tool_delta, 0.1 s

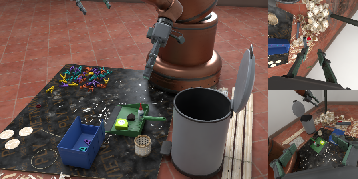R -217 454 1460, 48 54 -69, -82 -1 -58, 138. L 28 513 878, -37 70 -61, 0 -66 -75, 40. Camera 1055, -2 56 83, 100 4 0

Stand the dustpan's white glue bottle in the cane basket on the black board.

R500500500 L489481515506500558500
